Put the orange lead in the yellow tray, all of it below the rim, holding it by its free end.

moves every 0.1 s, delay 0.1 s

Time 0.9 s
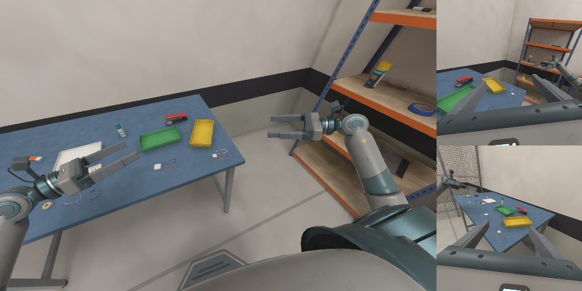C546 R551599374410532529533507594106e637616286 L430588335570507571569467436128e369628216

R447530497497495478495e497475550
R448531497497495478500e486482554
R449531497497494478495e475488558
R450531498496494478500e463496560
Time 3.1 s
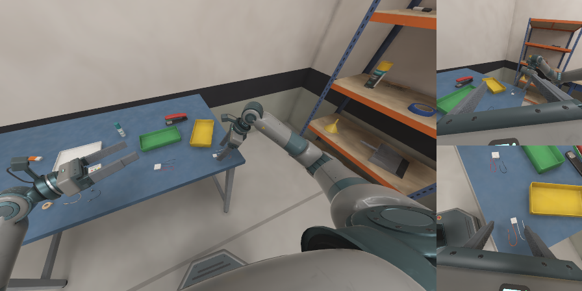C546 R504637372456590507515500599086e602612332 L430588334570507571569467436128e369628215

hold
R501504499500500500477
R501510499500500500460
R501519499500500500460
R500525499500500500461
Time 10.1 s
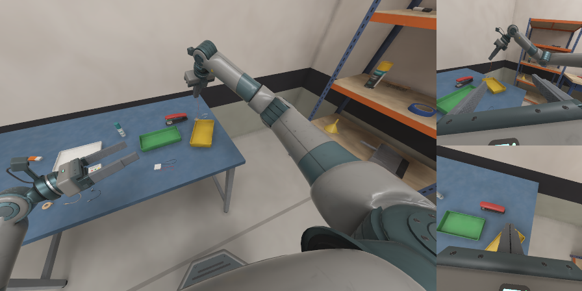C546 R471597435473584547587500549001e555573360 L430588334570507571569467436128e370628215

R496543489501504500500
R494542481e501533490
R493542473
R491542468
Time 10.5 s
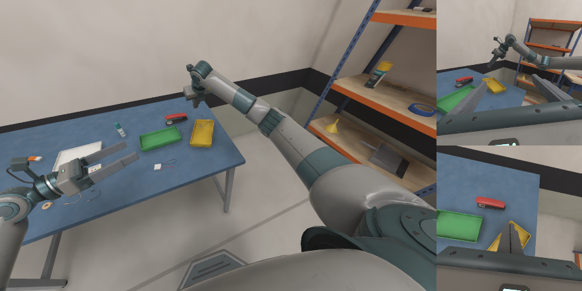C546 R469612432476584549589499545001e555582358 L430589334570507571569467436128e370628215

R491543466
R493543467
R499543470
R506542474
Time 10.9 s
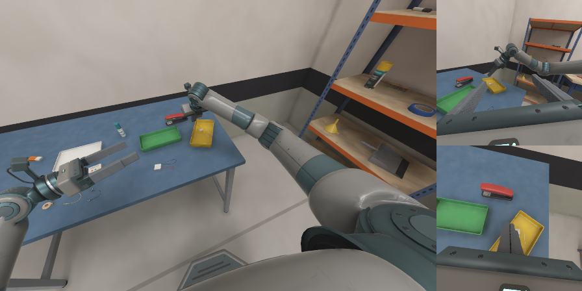C546 R466629420476584549589499545001e557596353 L430589334570507571569467436128e370628215

R513541481
R517539486
R515532491
R512525495
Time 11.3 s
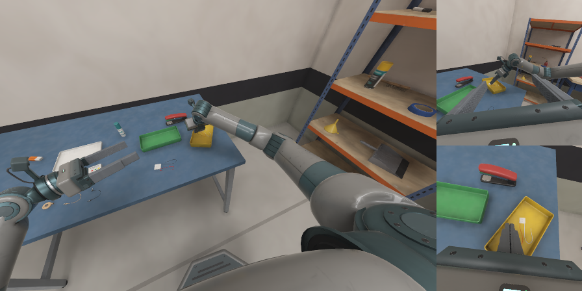C546 R470642414476584549589499545001e562603349 L430589334570507571569467436128e370628215

R506514497
R503507499
hold
hold
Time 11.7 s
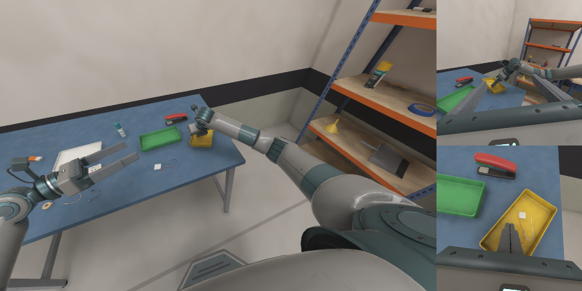C546 R472647414476584549589499545001e565607347 L430589334570507571569467436128e370628215

R501499499
hold
hold
R501499499500500500513
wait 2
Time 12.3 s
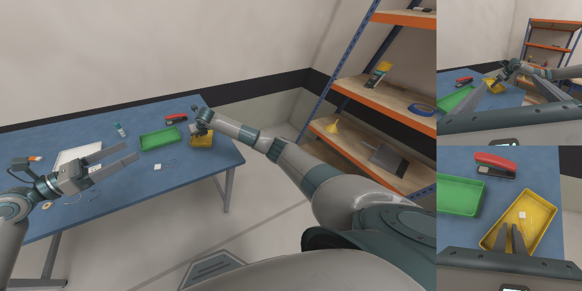C546 R472647414476584549589499545014e565607347 L430589334570507571569467436128e370628215

hold
R501496499
R501490499
R501479499
R501466499
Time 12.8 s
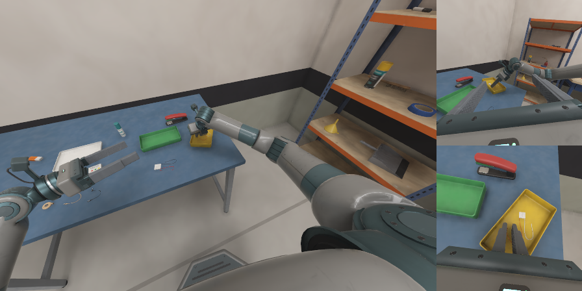C546 R472646413476584549589499545014e565606347 L430589334570507571569467436128e370628215

R503454495
R507445489
R509444483500500500540
R510446481500500500540
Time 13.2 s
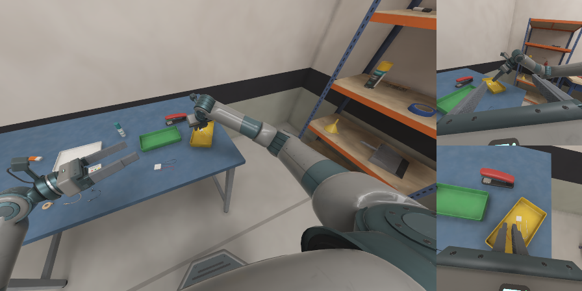C546 R474628411476584549589499545017e566599351 L430589334570507571569467436128e370628215

R509456483499500500540
R507469487499500500540
R505481492499501500540
R503491496500500500540
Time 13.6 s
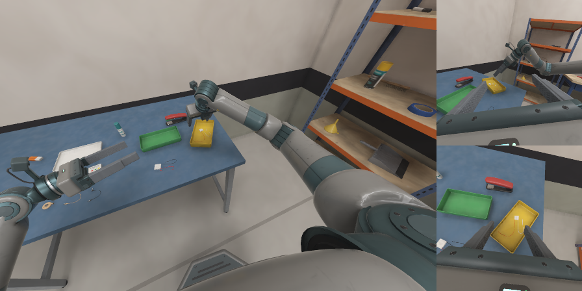C546 R476616406476584549589500545095e567594353 L430589334570507571569467436128e370628215

R502496499500500500533
hold
R501499499
hold
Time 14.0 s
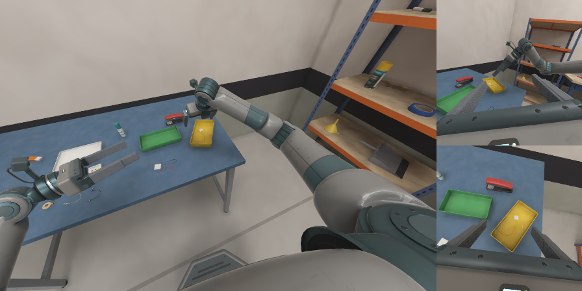C546 R476615406476584549589500545128e567593354 L430589334570507571569467436128e370628215

hold
hold
hold
hold
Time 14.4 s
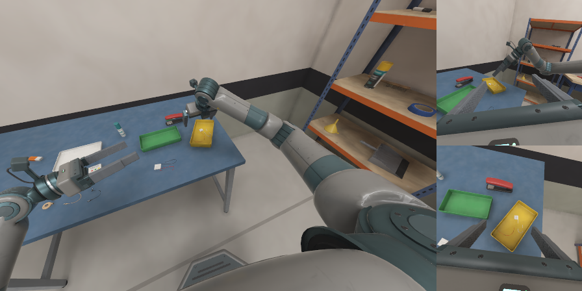C546 R476615406476584549589500545128e567593354 L430589334570507571569467436128e370628215

hold
hold
hold
hold
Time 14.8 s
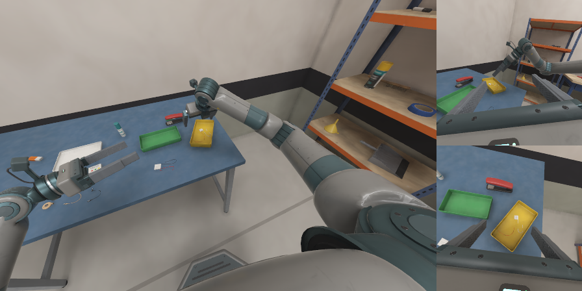C546 R476615406476584549589500545128e567593354 L430589334570507571569467436128e370628215

done
